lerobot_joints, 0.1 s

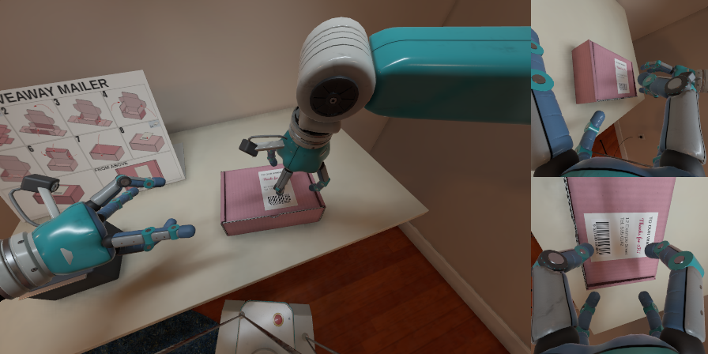R joints 52 22 -74 99 42 -84 117, 403 -70 147, 23 8 -97, 82 -55 14, 79, tips 0 -47 123, 46 0 123, 0 46 123, -47 0 123. L joints -33 21 -17 125 -121 28 -35, 302 146 183, 73 -57 -37, 47 2 88, 60, tips 0 37 123, 96 0 109, 0 -37 123, -95 0 110. Torso joints 632. Base. Head 3 50. Camera 163 -32 426, 64 5 -77, 5 -100 -3
{"right_j1.pos": 52.0, "right_j2.pos": 22.5, "right_j3.pos": -73.7, "right_j4.pos": 99.3, "right_j5.pos": 42.0, "right_j6.pos": -83.7, "right_j7.pos": 117.4, "right_grip.pos": 63, "right_thumb_x.pos": 0.0, "right_thumb_y.pos": -46.7, "right_thumb_z.pos": 123.0, "right_index_x.pos": 46.1, "right_index_y.pos": 0.0, "right_index_z.pos": 123.3, "right_middle_x.pos": 0.0, "right_middle_y.pos": 46.0, "right_middle_z.pos": 123.3, "right_ring_x.pos": -46.8, "right_ring_y.pos": 0.0, "right_ring_z.pos": 123.0, "left_j1.pos": -33.3, "left_j2.pos": 21.0, "left_j3.pos": -17.4, "left_j4.pos": 125.0, "left_j5.pos": -120.6, "left_j6.pos": 27.9, "left_j7.pos": -35.0, "left_grip.pos": 48, "left_thumb_x.pos": 0.0, "left_thumb_y.pos": 36.7, "left_thumb_z.pos": 123.3, "left_index_x.pos": 95.8, "left_index_y.pos": 0.0, "left_index_z.pos": 108.7, "left_middle_x.pos": 0.0, "left_middle_y.pos": -36.6, "left_middle_z.pos": 122.9, "left_ring_x.pos": -94.7, "left_ring_y.pos": 0.0, "left_ring_z.pos": 110.0, "t1.pos": 632.4, "forward.pos": 0.0, "left.pos": 0.0, "turn_left.pos": 0.0, "pan.pos": 2.6, "tilt.pos": 50.0}

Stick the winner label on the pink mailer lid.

{"right_j1.pos": 50.8, "right_j2.pos": 31.8, "right_j3.pos": -69.9, "right_j4.pos": 105.0, "right_j5.pos": 47.0, "right_j6.pos": -81.1, "right_j7.pos": 112.5, "right_grip.pos": 63, "right_thumb_x.pos": 0.0, "right_thumb_y.pos": -46.9, "right_thumb_z.pos": 123.0, "right_index_x.pos": 46.1, "right_index_y.pos": 0.0, "right_index_z.pos": 123.3, "right_middle_x.pos": 0.0, "right_middle_y.pos": 46.0, "right_middle_z.pos": 123.3, "right_ring_x.pos": -47.3, "right_ring_y.pos": 0.0, "right_ring_z.pos": 123.4, "left_j1.pos": -33.4, "left_j2.pos": 21.0, "left_j3.pos": -17.3, "left_j4.pos": 125.0, "left_j5.pos": -120.6, "left_j6.pos": 27.9, "left_j7.pos": -34.9, "left_grip.pos": 48, "left_thumb_x.pos": 0.0, "left_thumb_y.pos": 36.8, "left_thumb_z.pos": 123.3, "left_index_x.pos": 95.4, "left_index_y.pos": 0.0, "left_index_z.pos": 109.2, "left_middle_x.pos": 0.0, "left_middle_y.pos": -36.7, "left_middle_z.pos": 122.8, "left_ring_x.pos": -96.7, "left_ring_y.pos": 0.0, "left_ring_z.pos": 107.8, "t1.pos": 632.4, "forward.pos": 0.0, "left.pos": 0.0, "turn_left.pos": 0.0, "pan.pos": 2.7, "tilt.pos": 49.9}
